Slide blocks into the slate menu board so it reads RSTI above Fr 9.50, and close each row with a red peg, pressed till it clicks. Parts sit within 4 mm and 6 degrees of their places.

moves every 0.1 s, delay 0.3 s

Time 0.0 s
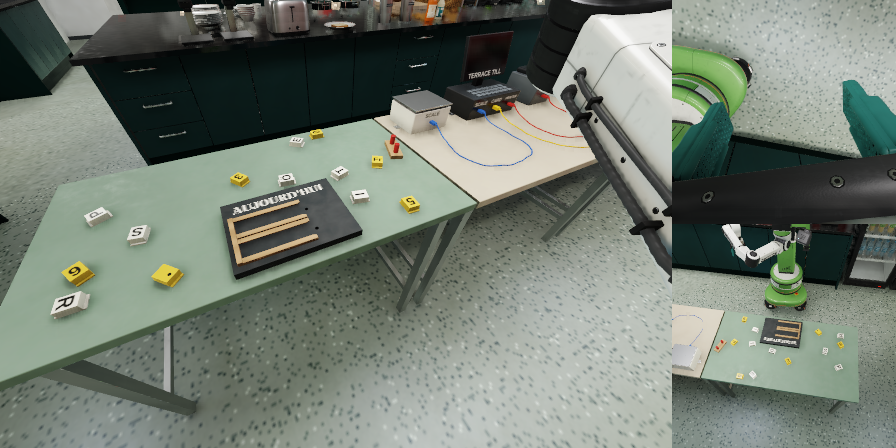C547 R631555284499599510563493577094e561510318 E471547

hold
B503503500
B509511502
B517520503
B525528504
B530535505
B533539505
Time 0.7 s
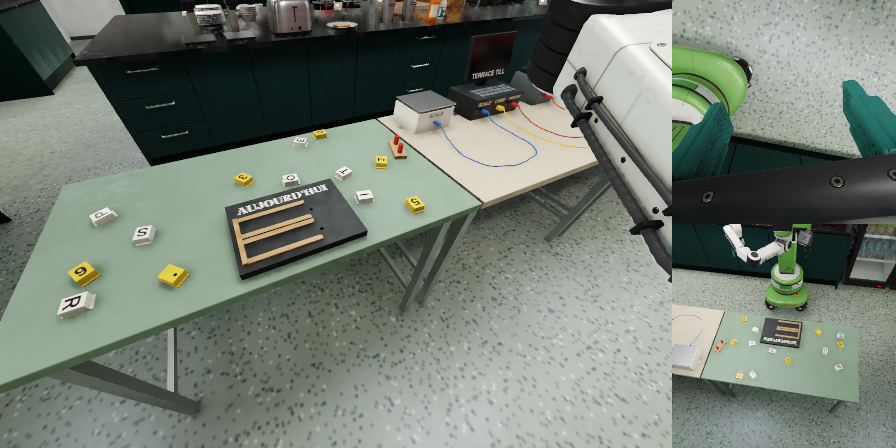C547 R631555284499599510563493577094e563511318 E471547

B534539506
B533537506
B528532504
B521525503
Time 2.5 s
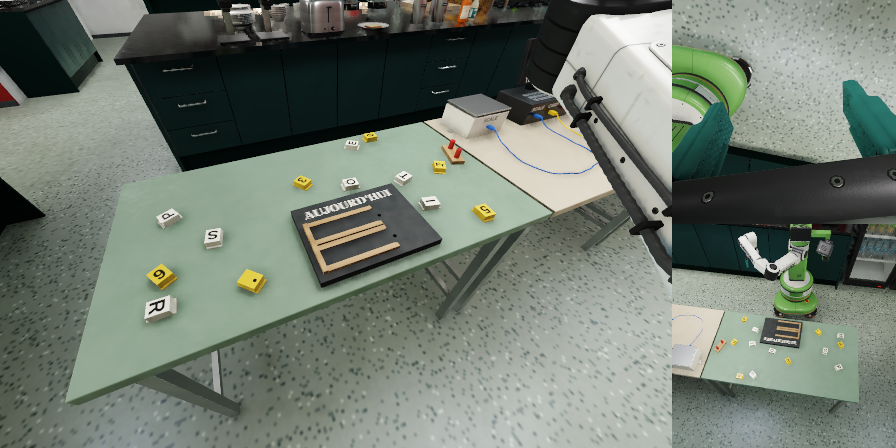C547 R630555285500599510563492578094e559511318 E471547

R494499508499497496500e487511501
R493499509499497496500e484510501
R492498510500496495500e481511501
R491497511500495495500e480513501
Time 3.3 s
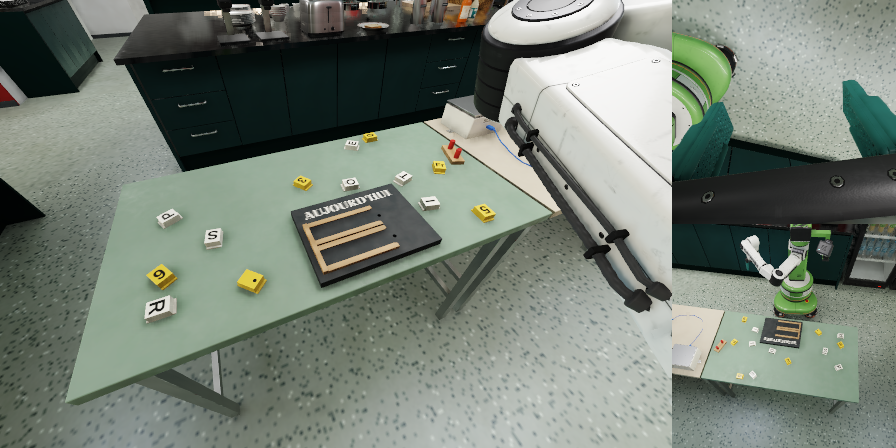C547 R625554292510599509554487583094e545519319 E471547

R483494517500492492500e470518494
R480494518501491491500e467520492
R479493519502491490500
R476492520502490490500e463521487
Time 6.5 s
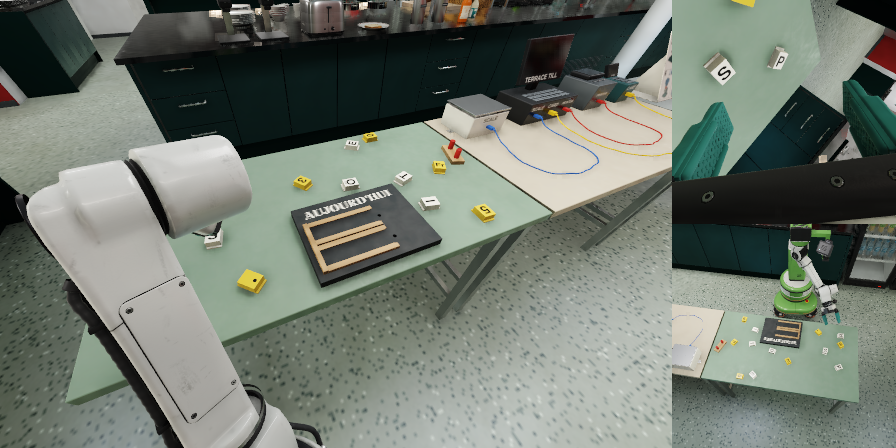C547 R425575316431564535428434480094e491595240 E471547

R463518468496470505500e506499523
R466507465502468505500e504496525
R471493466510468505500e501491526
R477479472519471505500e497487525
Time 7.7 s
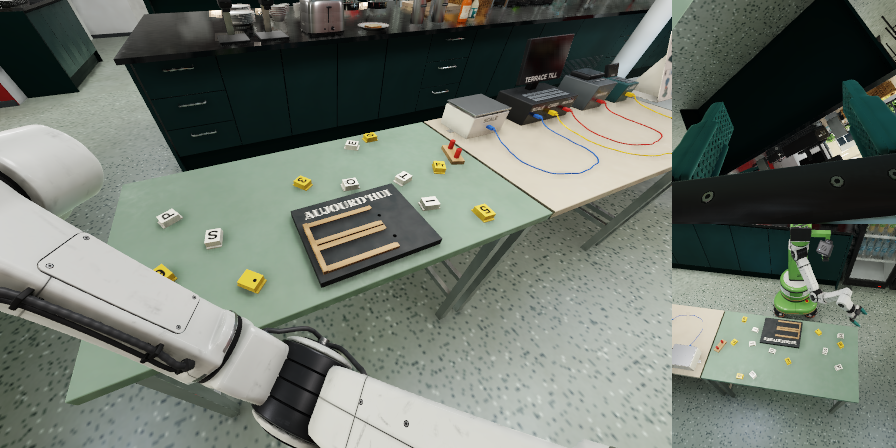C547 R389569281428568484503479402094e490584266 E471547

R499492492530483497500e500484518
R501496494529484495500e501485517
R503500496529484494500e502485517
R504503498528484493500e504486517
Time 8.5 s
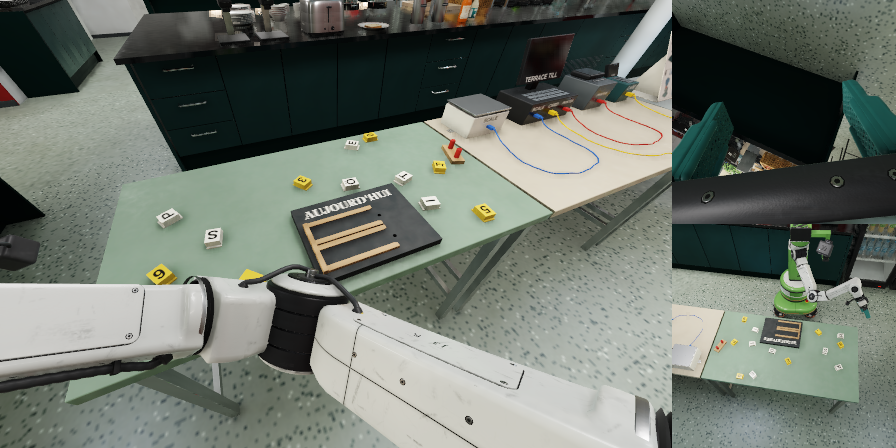C547 R389564275438577517554557438094e491570280 E471547

R509513509522488489500e506488514
R510515511521489489500e506489513
R511516512520489488500e507489513
R511516513519490488500e507488513
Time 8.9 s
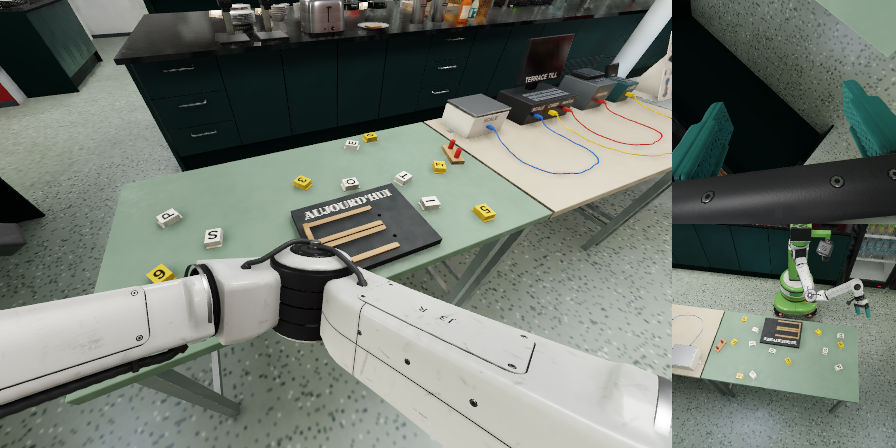C547 R392569278445577533572564473094e494565287 E471547

R512516514518491488500e507489512
R513516515517491488500e508492511
R513515516515492488500e508493510
R513515516514493488500e508492510
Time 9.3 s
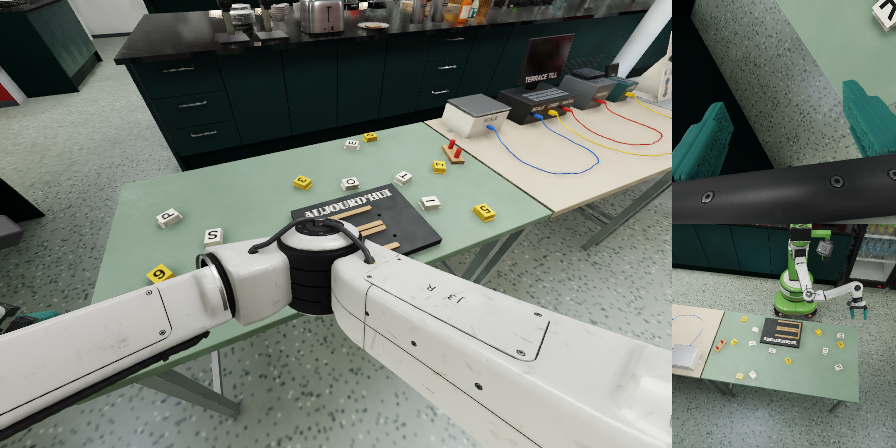C547 R397576284452574547584554502094e497560292 E471547

R514514517513494489500e507491510
R514513516512495489500e508493509
R513512515511495490500e506494507
R512511514510495490500e506493507
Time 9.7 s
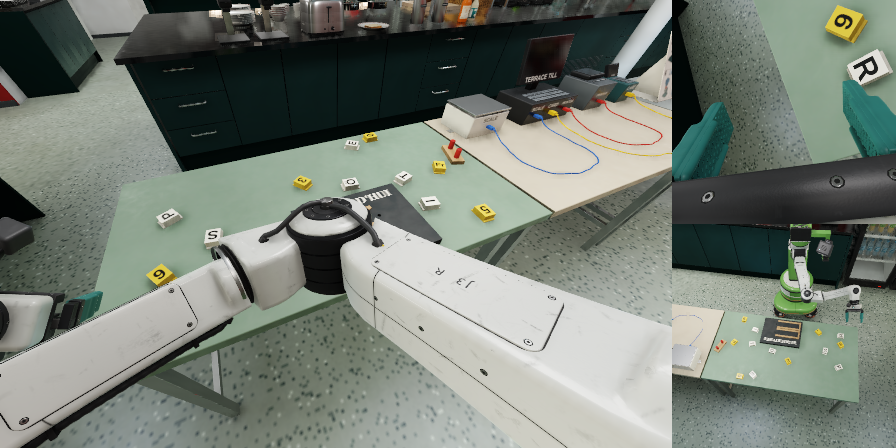C547 R401582290458571557590538520094e500557297 E471547

R512510514509496491500
R512509513508497492500
R511508511507497492500
R509507510506497493500
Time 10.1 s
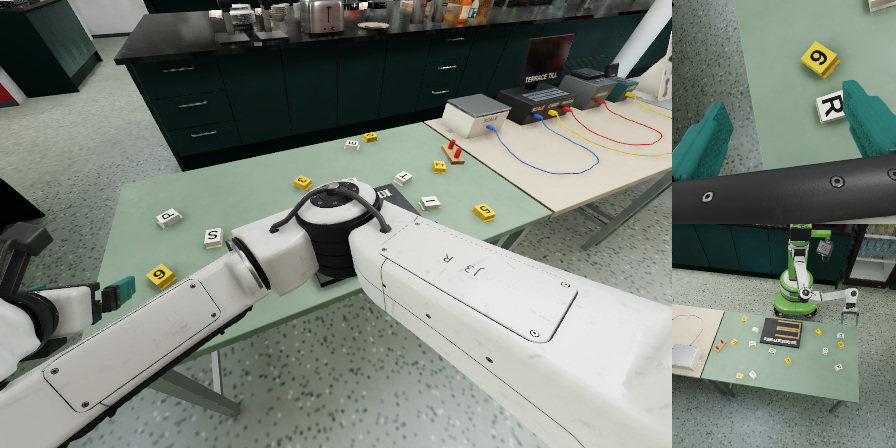C547 R407587296464567565593520531094e503555300 E471547

R508506509505498494500
R507504508504499495500e504495504
R505503506503499497500e502494503
R504502504502499498500
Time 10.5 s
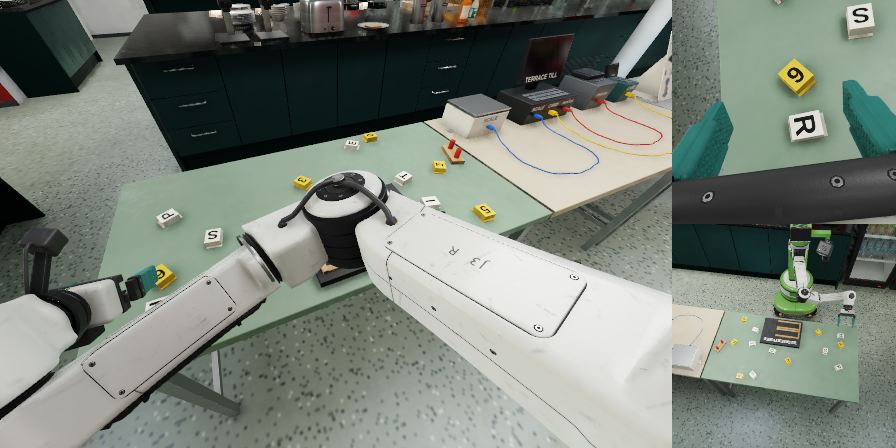C547 R411591301468564570593506537094e505554301 E471547

R503502502501499498500
hold
hold
hold
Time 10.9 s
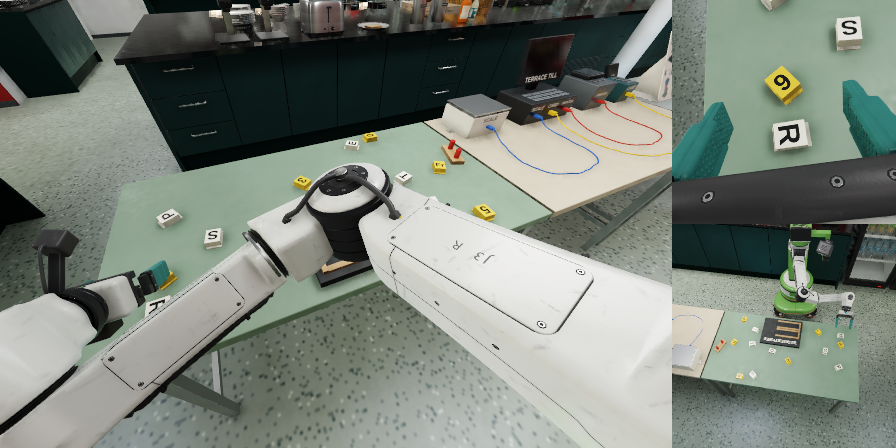C547 R413593304470562572592500538094e506552302 E471547

hold
hold
R499499500
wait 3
R499508498500501500466
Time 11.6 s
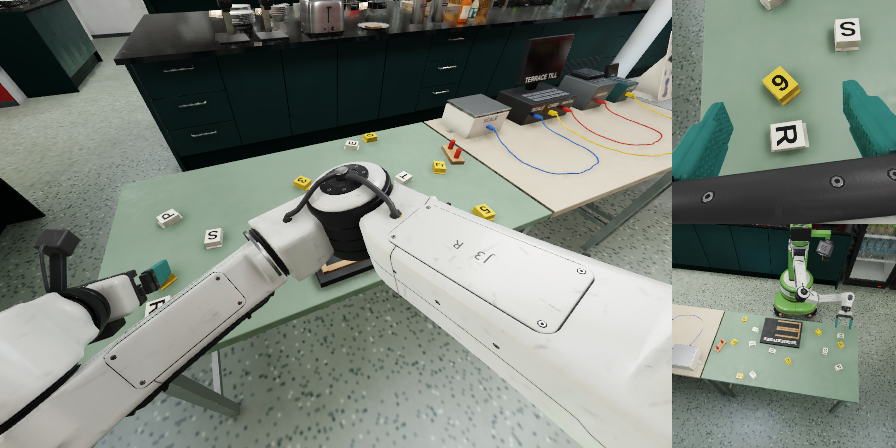C547 R413593304470562572592500539094e505552302 E471547

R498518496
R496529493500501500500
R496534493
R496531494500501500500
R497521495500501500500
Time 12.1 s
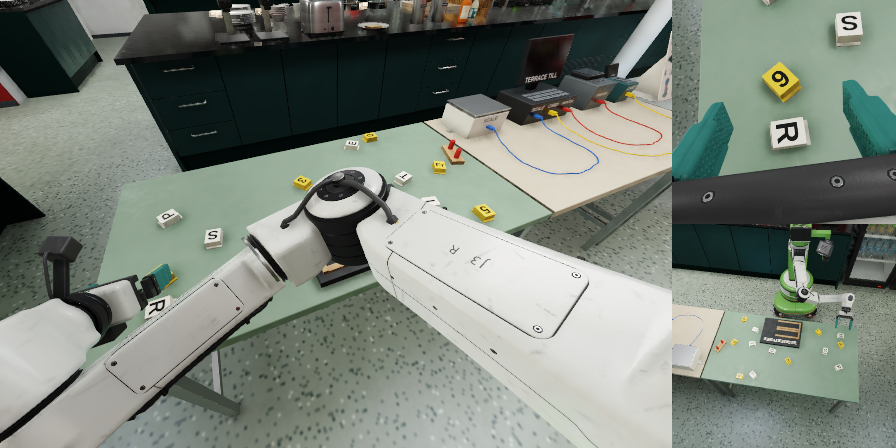C547 R412600302471562572593500537094e504556300 E471547

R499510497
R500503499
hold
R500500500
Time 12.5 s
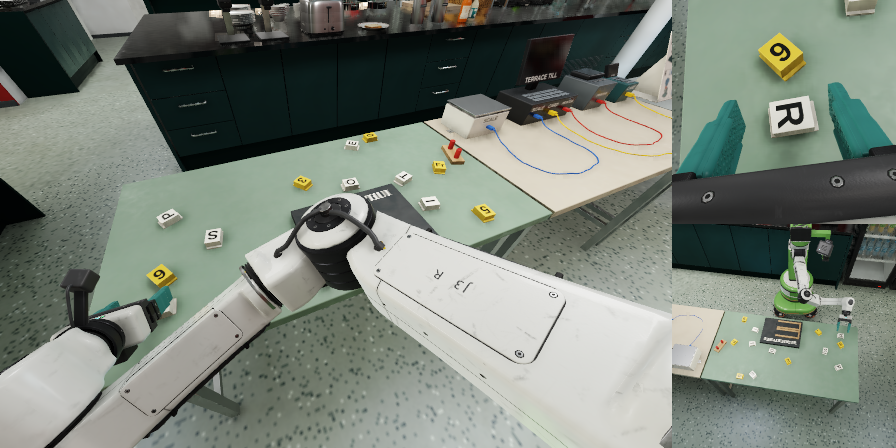C547 R411609300472562573593500536063e502561297 E471547

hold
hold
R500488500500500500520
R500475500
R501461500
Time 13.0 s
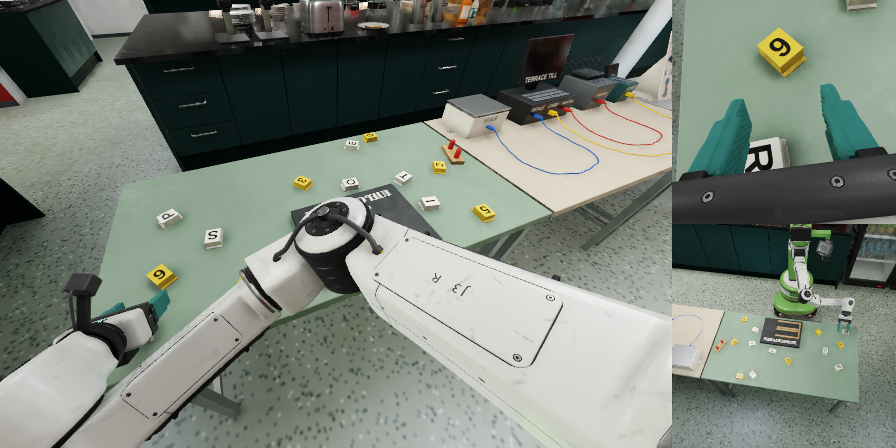C547 R411610300472563573593500536060e502561297 E471547

R500454500e499476508
R500458500e498478506
R500470500e499484504
R500485500
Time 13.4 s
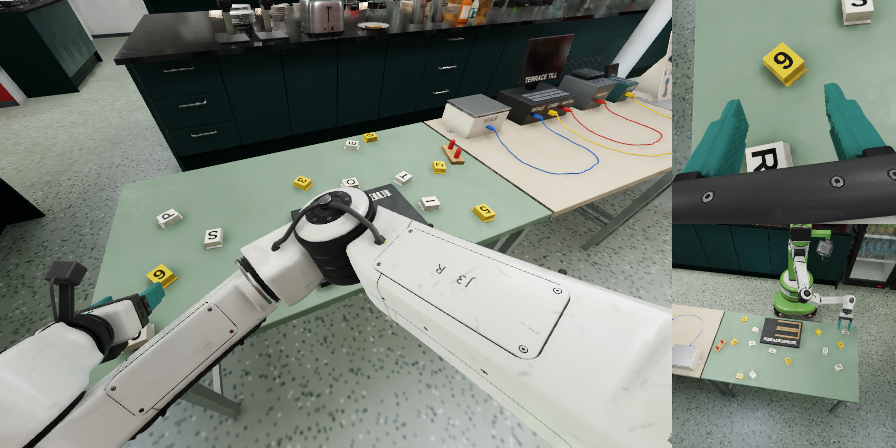C547 R411595300472563573593500536080e502554299 E471547

hold
R500499500
hold
hold
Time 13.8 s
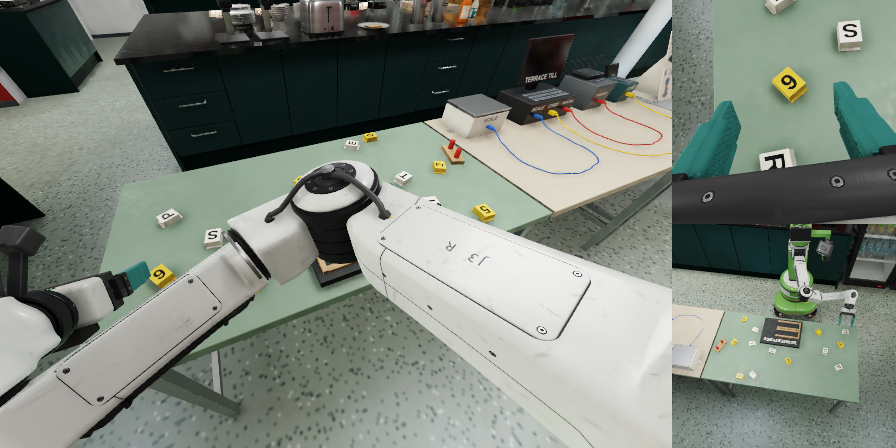C547 R411587300472563573593500536080e501550300 E471547

hold
R498511493500499500480
R495523485
R492537476500498500500
R490544472
R492540475500498500500
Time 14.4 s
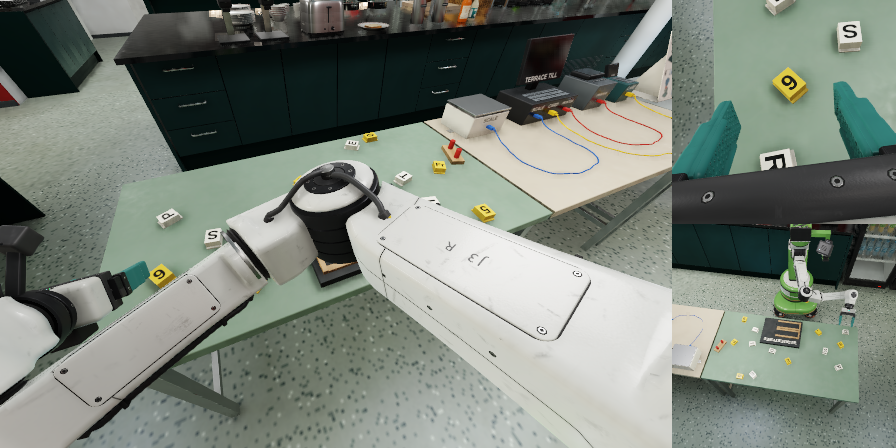C547 R410592297471563573593500537080e500552298 E471547

R494528482
R497514491
R499505496
hold
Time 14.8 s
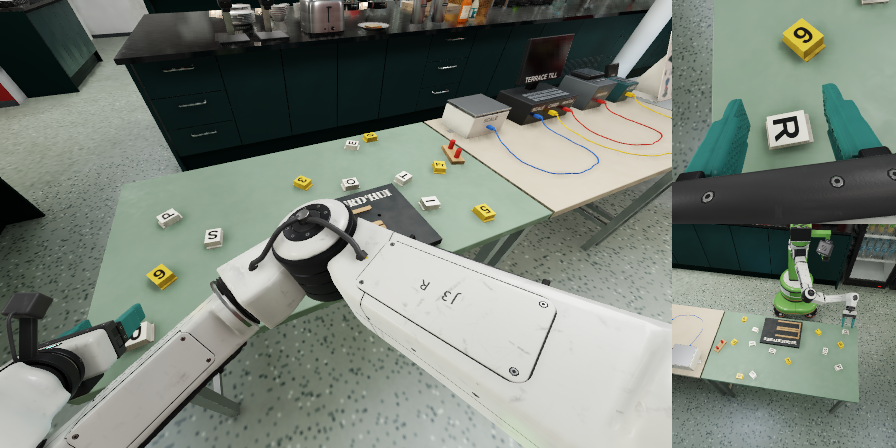C547 R407607288470563572592500539060e495561291 E471547

hold
hold
R499507503
R498515506
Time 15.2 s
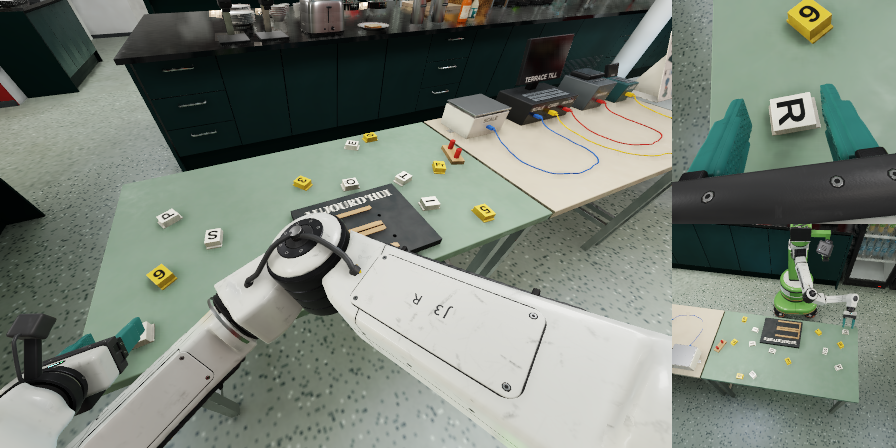C547 R406609287470563572592500539060e495562290 E471547

R498518506
R499515503
R500510501
hold
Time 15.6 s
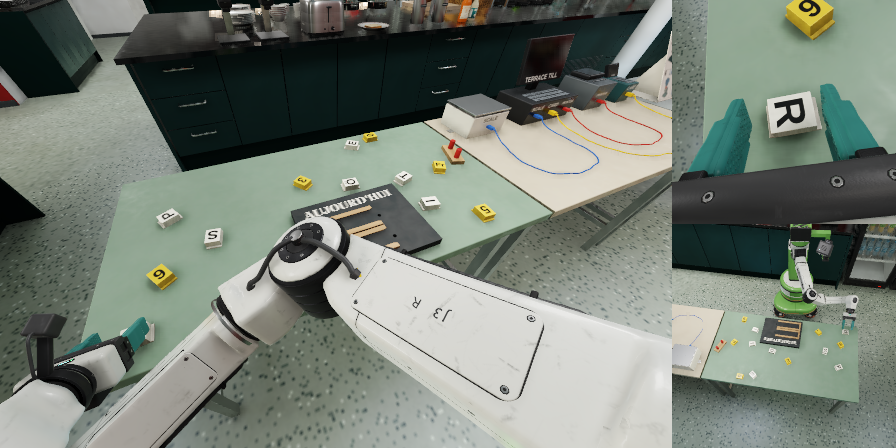C547 R405615289470563572592500539060e495564289 E471547

hold
R500499500500500500474
hold
hold
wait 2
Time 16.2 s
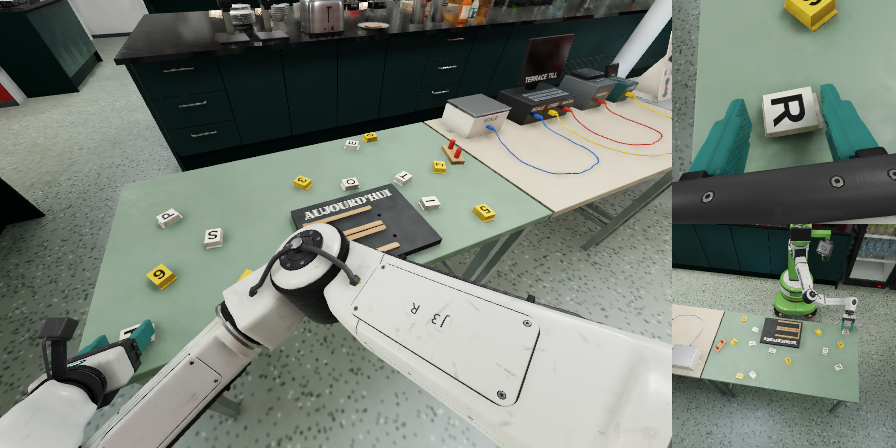C547 R406616289470563572592500539060e496565289 E471547

hold
hold
hold
R500488500e499491504
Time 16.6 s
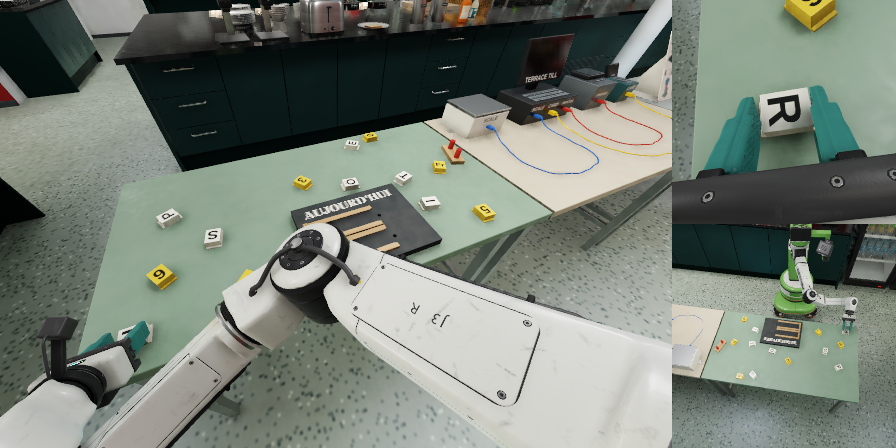C547 R405616289470563572592500539043e496565289 E471547

R501475500
R505461503500498500500
R511456507500496500500
R522460514500492500500
R533472521500488500500
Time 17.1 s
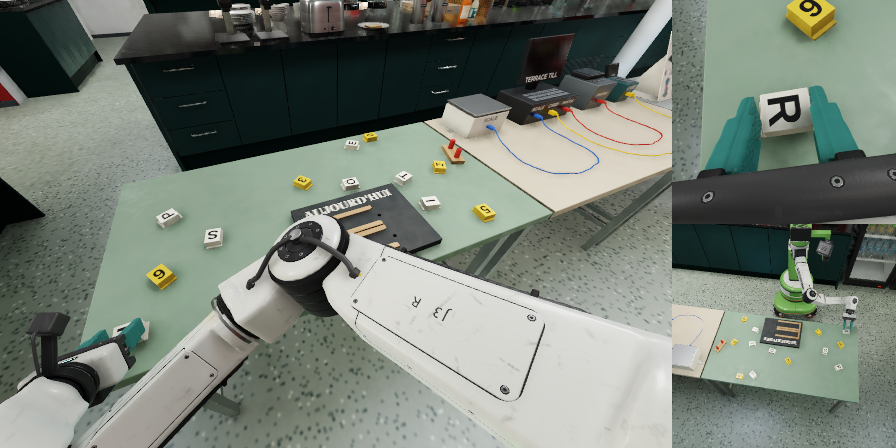C547 R406607289469563571592500540043e496560292 E471547

R542482527500485500500e560485542
R546490529500484500500e569485539
R548494529500483500500
R548495529500483500500
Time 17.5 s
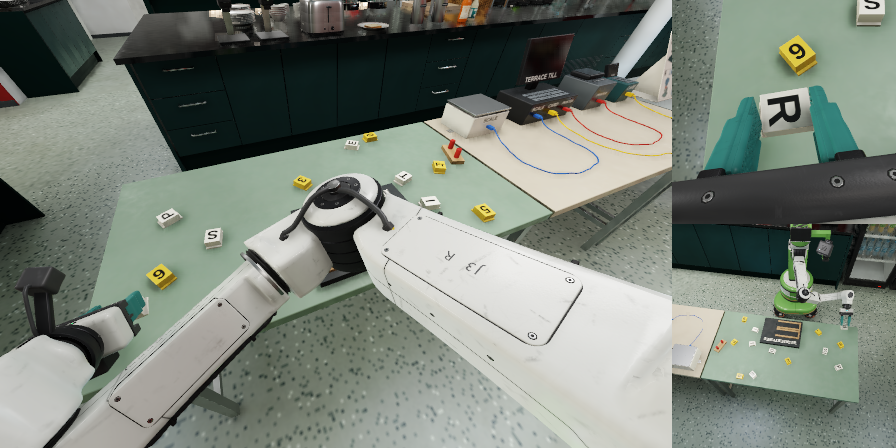C547 R419594297457562565584500555043e514553307 E471547

R548496529500483500500
R548496529500483499500
R549497528499483499500
R549497528499483500500
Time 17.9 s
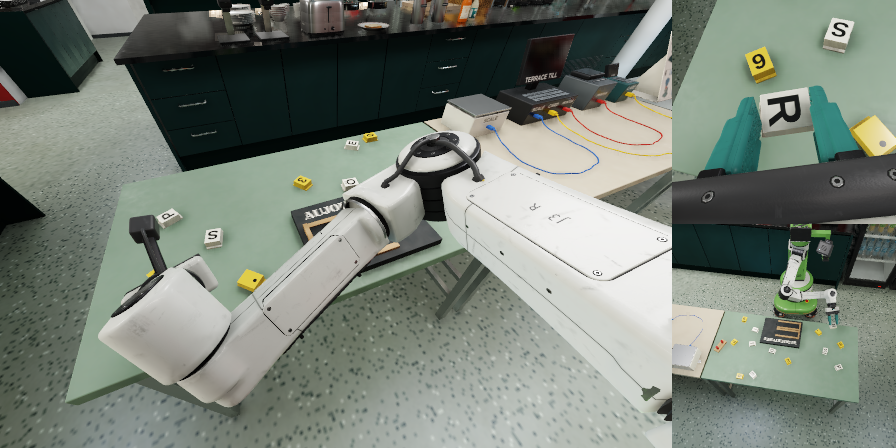C547 R439592310442562553568500573043e547547318 E471547

R549498529500483500500
R549499529500483500500
R549500528499483500500
R549501528499483500500
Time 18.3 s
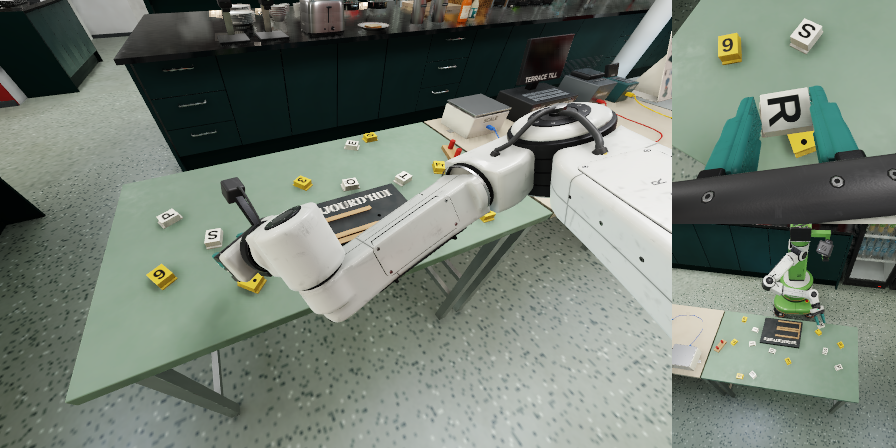C547 R460590321432563537548500588043e582538317 E471547

R549501529500483500500
R550501529500482500500
R550502529500482500500
R550503529500483500500
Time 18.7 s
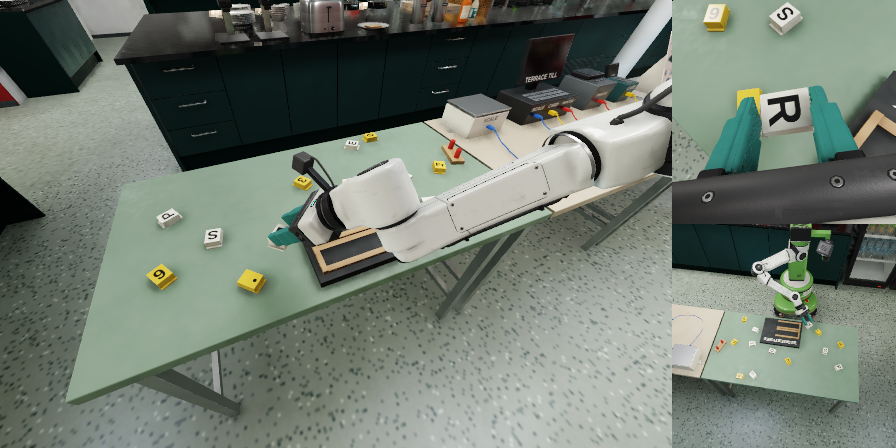C547 R478591332425563522528500596043e602522308 E471547

R549503528500483500500
R549503528500483500500e499498500
R549505527499483500500e506520502
R550508527499483500500e507533504
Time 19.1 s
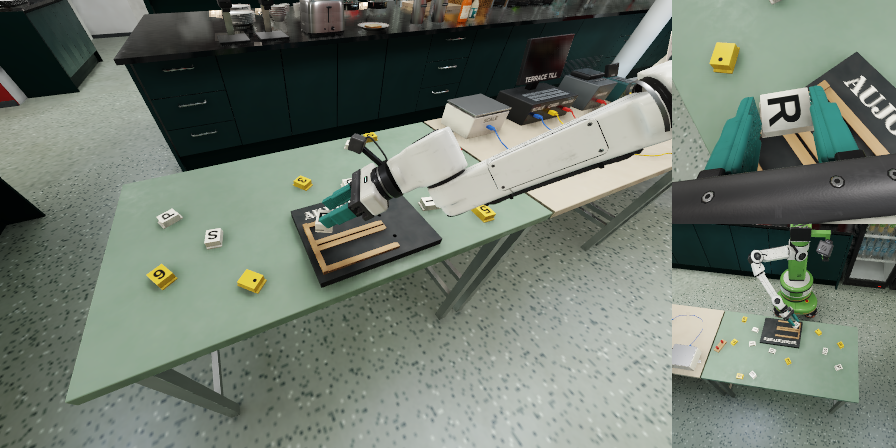C547 R500592344422563502503499600043e604506304 E471547

R548509526499483500500e504539505
R544511524500484499500e499544507
R533519518500489499500e497546506
R519526511499493500500
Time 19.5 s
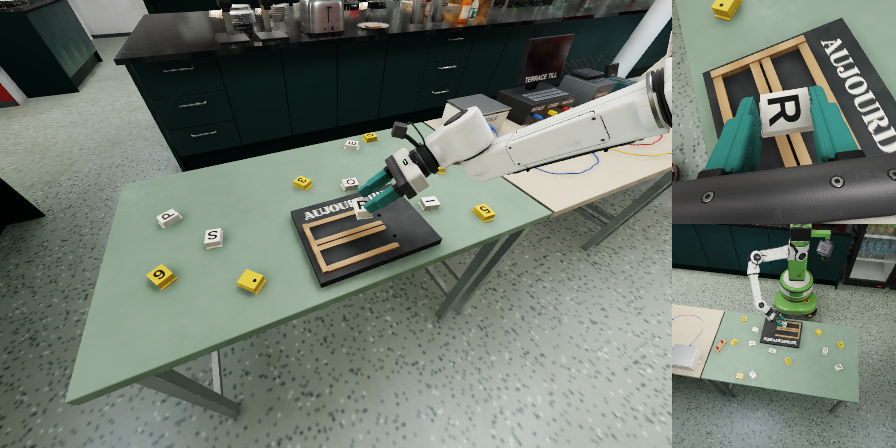C547 R523594357424562481475499597043e606517305 E471547

R507527505e494537503
R501522501e498529500
R500513500e501516497
Re500505499
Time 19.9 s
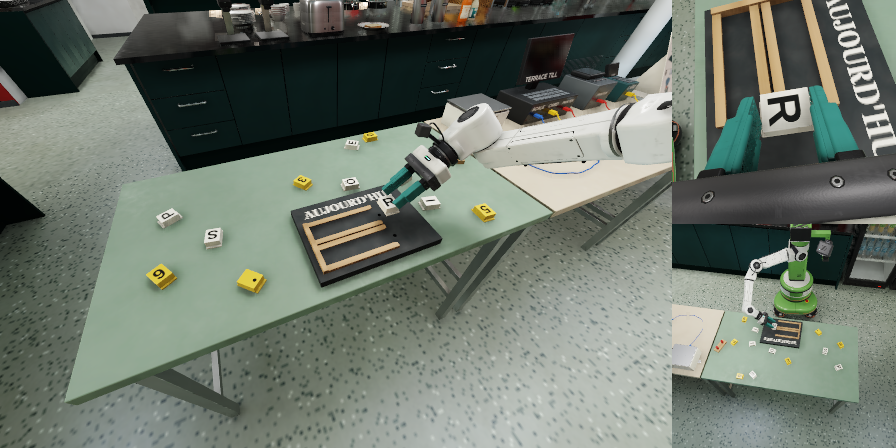C547 R534602362427562471464500593043e604534307 E471547

hold
hold
hold
hold
